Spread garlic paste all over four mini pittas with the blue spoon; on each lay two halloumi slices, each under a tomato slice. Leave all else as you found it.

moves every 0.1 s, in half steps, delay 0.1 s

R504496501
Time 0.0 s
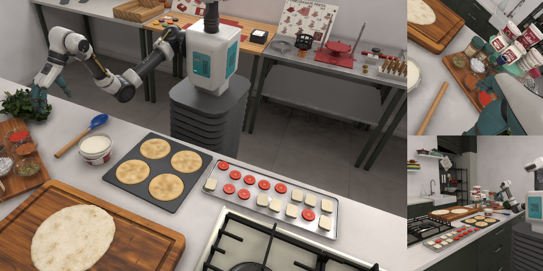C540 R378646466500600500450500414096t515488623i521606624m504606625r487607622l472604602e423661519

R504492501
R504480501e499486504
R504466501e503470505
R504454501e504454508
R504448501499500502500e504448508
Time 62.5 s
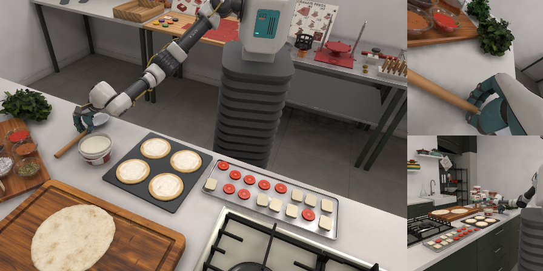C540 R394684472497600493411500545011t515532624i525558625m506558625r490543556l478542551e472633526

R501492502t501506499i499496499m500497499
Rt500499500i500501500m500501500
Rt500497500i500503500m500503500
R504494502t500496500i500505500m500505500
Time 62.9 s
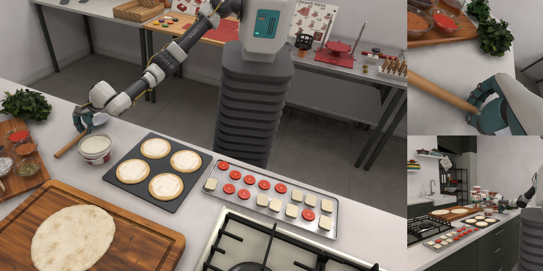C540 R394684472497600493411500545013t515530625i525558626m506559625r490543556l478542551e472633526

R504490502t500484499i500517499m500518499r500498503l501498504
R504474502t500482500i499521500m500520500r501497504l500499503
R501458502t500487500i499516500r500499505l501498506
R501440502t500495500m500506500r500500503
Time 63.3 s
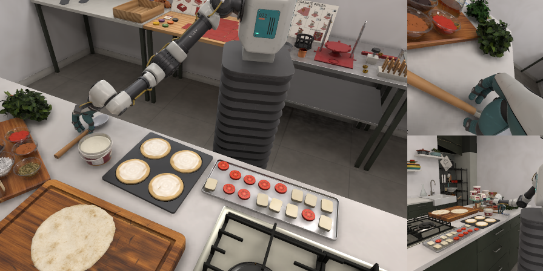C540 R394682472497600493411500545042t515517624i525573625m506574625r490541559l478540553e471633527

R502428503r500500502l500499502
R504422502r500500502l500500502
R504424502r500500502
R512430497500494500500r500500502l501499502
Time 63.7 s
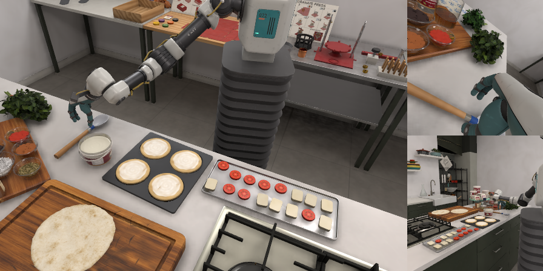C540 R394669472497600493411500545053t515512624i524580625m506581625r490541562l478539557e467630529

R525438490500488500500r500500502l501500502
R544460482502476499500r500500502
R557480478503466501500l500500501
R567492474503460501500r500499501
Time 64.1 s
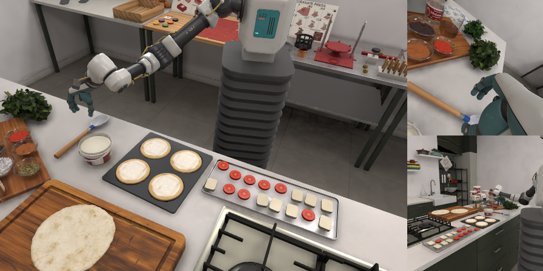C540 R399658470497600493407500537053t515512624i524581625m506581625r490541565l479539559e465628532

R570496471500460500500
R571496468500460500500
R571498468503458501500
R571496469503458501500
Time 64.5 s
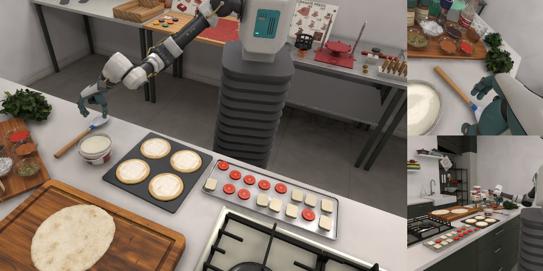C540 R412657464498600494401499510053t515512624i524581625m506581625r490540566l478539560e466632538

R571498468502458499500
R569496470500458500500
R572498470500458500500
R569498470501460502500
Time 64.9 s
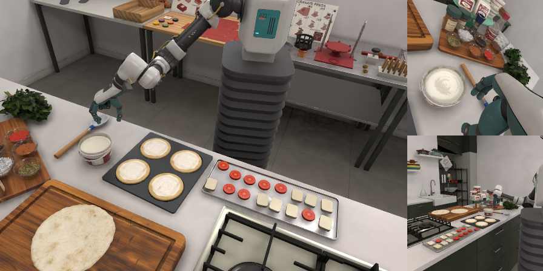C540 R424657459500600495401499484053t515512624i524581625m506581625r490540566l478539560e470636539

R571496469503460501500
R571496468503458501500
R571496468500458500500
R569498470500458500500
